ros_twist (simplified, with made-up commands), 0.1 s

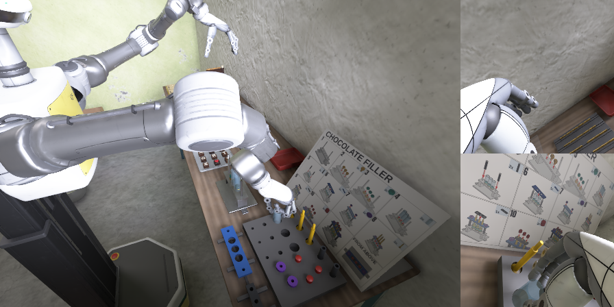R 666 -276 76, 0 0 -100, 82 -57 0, 25, tips 15 28 134, 25 70 135, 7 69 136, -11 43 71. L 656 250 472, 0 0 -100, -100 0 0, 104, tips 9 10 133, 25 -112 135, 6 -113 135, -11 -113 131. Base. Camera 371 -698 697, 24 76 -60, 94 -33 -4

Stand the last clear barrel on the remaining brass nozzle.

right_twist: {linear: {x: 0.000, y: 0.000, z: 0.000}, angular: {x: 0.00, y: 0.00, z: 0.00}}
right_gripper: {position: 0.021}
right_thumb: {thumb_x: 0.004, thumb_y: 0.054, thumb_z: -0.003}
right_index: {index_x: 0.000, index_y: 0.030, index_z: 0.001}
right_middle: {middle_x: 0.000, middle_y: -0.035, middle_z: -0.007}
right_ring: {ring_x: 0.000, ring_y: 0.000, ring_z: 0.000}
left_twist: {linear: {x: 0.000, y: 0.000, z: 0.000}, angular: {x: 0.00, y: 0.00, z: 0.00}}
left_gripper: {position: 0.104}
left_thumb: {thumb_x: 0.000, thumb_y: 0.000, thumb_z: 0.000}
left_index: {index_x: 0.000, index_y: 0.000, index_z: 0.000}
left_middle: {middle_x: 0.000, middle_y: 0.000, middle_z: 0.000}
left_ring: {ring_x: 0.000, ring_y: 0.000, ring_z: 0.000}
cmd_vel: {linear: {x: 0.000, y: 0.000}, angular: {z: 0.00}}
